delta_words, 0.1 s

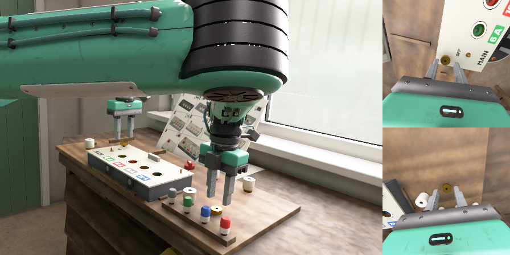R 89 301 647, 0 100 0, 70 0 -72, 39. L -217 258 990, -1 100 0, -68 -1 -73, 40. Base. Camera 1145, 2 21 98, 100 -8 0

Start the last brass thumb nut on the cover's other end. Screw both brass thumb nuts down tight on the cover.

R left 1 down 6 near 1 L right 1 down 5 B500500500
